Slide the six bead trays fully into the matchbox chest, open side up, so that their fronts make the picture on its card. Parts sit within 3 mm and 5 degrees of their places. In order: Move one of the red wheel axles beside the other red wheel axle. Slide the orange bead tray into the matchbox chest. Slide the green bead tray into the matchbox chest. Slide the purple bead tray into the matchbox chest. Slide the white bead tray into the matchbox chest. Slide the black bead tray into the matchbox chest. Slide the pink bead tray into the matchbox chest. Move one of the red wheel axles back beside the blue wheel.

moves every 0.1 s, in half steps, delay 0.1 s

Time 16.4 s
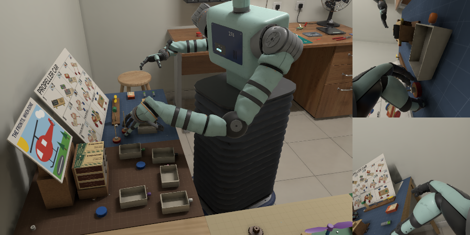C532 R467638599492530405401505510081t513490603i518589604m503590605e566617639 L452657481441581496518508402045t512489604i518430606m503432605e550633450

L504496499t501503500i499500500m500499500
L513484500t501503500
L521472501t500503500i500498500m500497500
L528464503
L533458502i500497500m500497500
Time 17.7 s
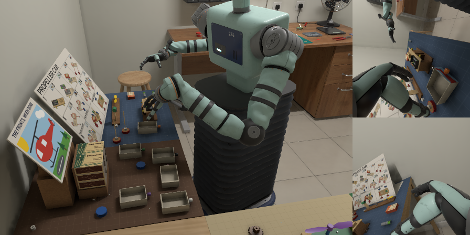C532 R467638599492530405401505510081t513490603i518589604m503590605e566617639 L476639485443582494515503401069t513502604i518420606m503420605e563633439

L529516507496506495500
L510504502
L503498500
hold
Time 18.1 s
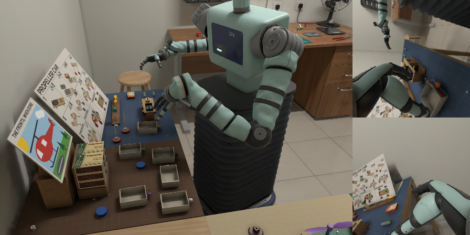C532 R467638599492530405401505510081t513490603i518589604m503590605e566617639 L483642486445583494511500401070t513502604i518419606m503419605e567634438

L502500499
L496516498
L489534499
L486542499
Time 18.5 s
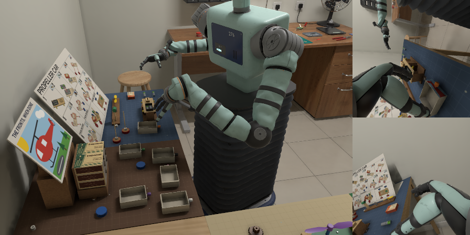C532 R467638599492530405401505510081t513490603i518589604m503590605e566617639 L483643486445583494511500401070t513502604i518419606m503419605e567634439

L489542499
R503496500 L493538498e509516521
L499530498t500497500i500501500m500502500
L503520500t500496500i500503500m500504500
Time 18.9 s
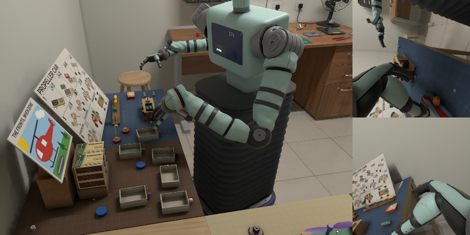C532 R467638599492530405401505510081t513490603i518589604m503590605e566617639 L479653486445583494511500401070t513502604i518419606m503419605e568638443

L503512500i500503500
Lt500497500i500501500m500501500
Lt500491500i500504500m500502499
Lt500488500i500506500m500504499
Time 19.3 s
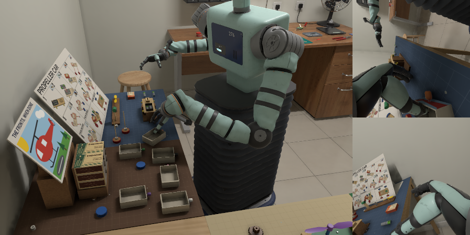C532 R467638599492530405401505510081t513490603i518589604m503590605e566617639 L479657486445583494511500401063t513498604i518422606m503423605e570639444

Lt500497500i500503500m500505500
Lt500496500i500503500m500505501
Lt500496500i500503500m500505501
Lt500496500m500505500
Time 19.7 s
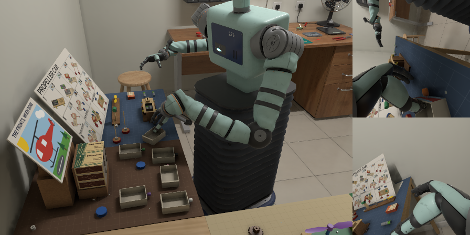C532 R467638599492530405401505510081t513490603i518589604m503590605e566617639 L479657486445583494511500401051t513490605i518427606m503428605e570639444

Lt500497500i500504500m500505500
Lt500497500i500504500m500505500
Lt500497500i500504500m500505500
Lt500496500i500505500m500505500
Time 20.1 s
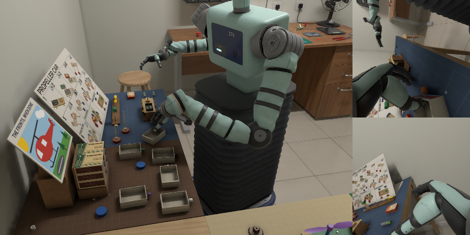C532 R467638599492530405401505510081t513490603i518589604m503590605e566617639 L479657486445583494511500401041t513486605i518432606m503434605e570639444

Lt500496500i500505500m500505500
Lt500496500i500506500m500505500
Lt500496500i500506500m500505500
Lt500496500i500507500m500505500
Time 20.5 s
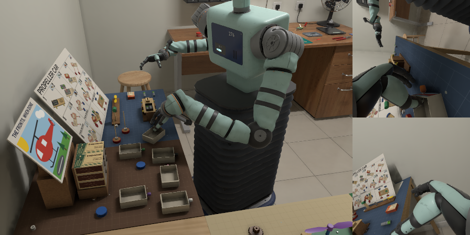C532 R467638599492530405401505510081t513490603i518589604m503590605e566617639 L479657486445583494511500401030t513482605i518438606m503440605e570639444

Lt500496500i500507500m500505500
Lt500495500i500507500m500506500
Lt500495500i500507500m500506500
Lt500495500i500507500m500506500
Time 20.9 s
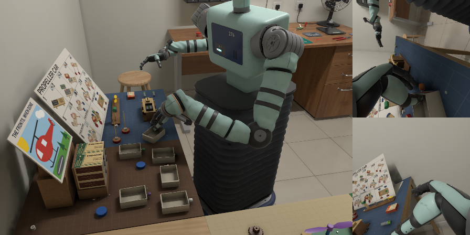C532 R467638599492530405401505510081t513490603i518589604m503590605e566617639 L479657486445583494511500401018t513477605i518446606m503447606e570639444

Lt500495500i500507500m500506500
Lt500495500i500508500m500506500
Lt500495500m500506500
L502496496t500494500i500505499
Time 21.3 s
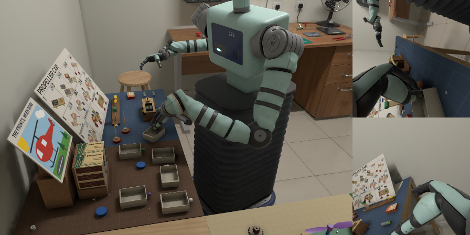C532 R467638599492530405401505510081t513490603i518589604m503590605e566617639 L479657486445583494511500401005t513471605i518454606m503454606e570639444

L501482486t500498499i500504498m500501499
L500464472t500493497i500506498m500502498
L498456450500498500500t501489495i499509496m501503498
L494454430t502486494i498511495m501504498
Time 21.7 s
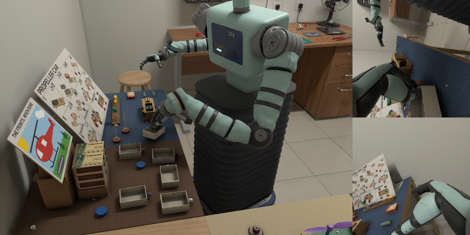C532 R467638599492530405401505510081t513490603i518589604m503590605e566617639 L479653483445583494511500401000t513468604i518458605m503458605e569637441

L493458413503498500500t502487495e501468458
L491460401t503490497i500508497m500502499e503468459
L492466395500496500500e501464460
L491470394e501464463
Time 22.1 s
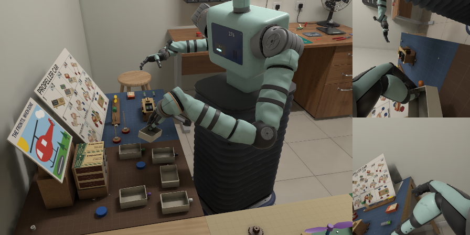C532 R467638599492530405401505510081t513490603i518589604m503590605e566617639 L477644464445583494512501401000t512468604i515459605m504459604e569629431

L489478392498496501500e496466470
L488486394e493470475
L487492402499496498500t502489496m500502499e485472481
L484498415499496498500t502488495i499509496m500503498
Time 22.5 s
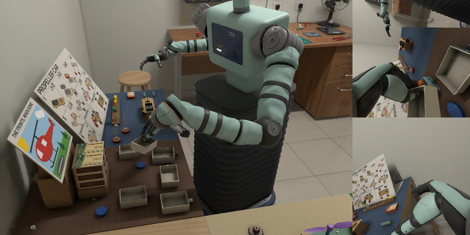C532 R467638599492530405401505510081t513490603i518589604m503590605e566617639 L474640440445583492515501401000t513467604i518459605m504459604e568622424

L480500431498496501500t503486494i499510495
L479502452498496501500i498511495
L488502476i497510496
Li495508496m500504498
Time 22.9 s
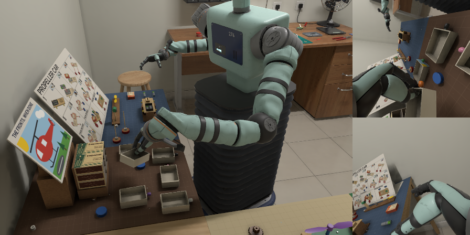C532 R467638599492530405401505510081t513490603i518589604m503590605e566617639 L469640424445583491517501401000t513466603i521461604m504459604e563617423

L501496502t502490496i495507497
Lt503492498i497507497m500503499
L504496505m500502499
L511490522503506497500t504491497
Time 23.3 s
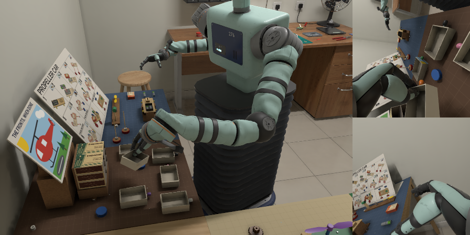C532 R467638599492530405401505510081t513490603i518589604m503590605e567617639 L469641424445583491518500402000t512466604i518459605m503459604e563617423

L520482543506514492500
L527478561510522490500t504490496
L531476573511524488500t504488495i498508496
L535476577511526486500t505487495i498509496m501503499
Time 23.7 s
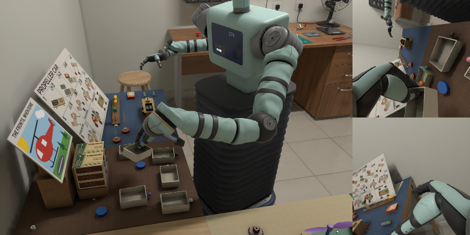C532 R467638599492530405401505510081t513490603i518589604m503590605e566617639 L473638432449586499508504400000t512466604i519460605m503459604e563616422

L535480580513528484500t505486494i497510495m501503498
L533486581513528484500t504487495m501504498
L533494581512528483500t504487495
L532506580510528481500
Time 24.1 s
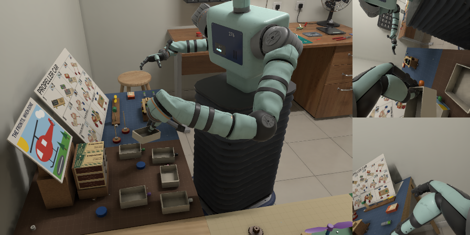C532 R467638599492530405401505510081t513490603i518589604m503590605e566617639 L480634450460590515489512401000t513466603i521460605m504459604e562615421

L529522577509528482500
L522544562509526485500
L517560546505520488500
L513564528502510493500t504490496
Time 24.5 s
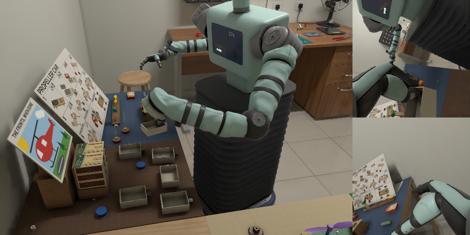C532 R467638599492530405401505510081t513490603i518589604m503590605e566617639 L487640467476593528472521406000t513466604i521461605m504459604e558616425

L509558514t504492497i496508496m500503498
L505546506t505490496i495509496m500504498
L504532502t505488495i496510495
L503520500t505491497i498509496m500502498
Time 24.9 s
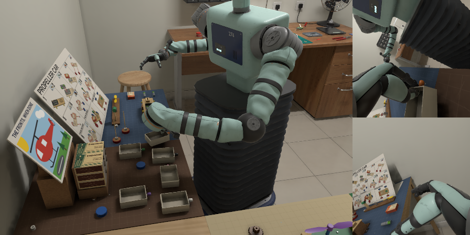C532 R467638599492530405401505510081t513490603i518589604m503590605e566617639 L488654471481593530468523408000t513466604i519459605m504460604e558622430

L501512502500500500500t504493498i502508498m500500499
Lt501497499i501503499m500501500
L502500499t499501500i499500500m500501500
Lt499502500i499499500m500499500
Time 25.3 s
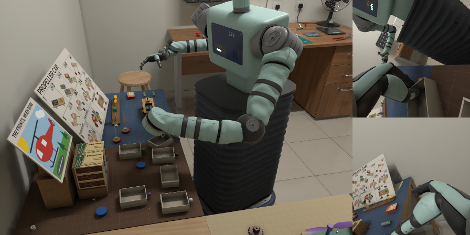C532 R467638599492530405401505510081t513490603i518589604m503590605e566617639 L488657471481594530468523408000t514466604i516457606m504460604e558623431

Lt500503500i499496500m500498499
Li499497500m500497500
Lt500508501i499492500m500492501
Lt500511501i500488499m500490500
